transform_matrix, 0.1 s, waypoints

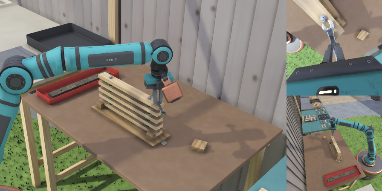R 590 -573 229, 0 0 -100, 72 -70 0, 13. Camera -587 -1222 1052, 73 45 -51, 54 -84 3
matrix: 0.698 0.716 -0.002 0.590 0.716 -0.698 0.002 -0.573 0.000 -0.003 -1.000 0.229; gripper: 0.013

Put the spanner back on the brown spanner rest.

matrix: 0.445 0.895 -0.006 0.638 0.895 -0.445 0.004 -0.661 0.001 -0.007 -1.000 0.221; gripper: 0.006
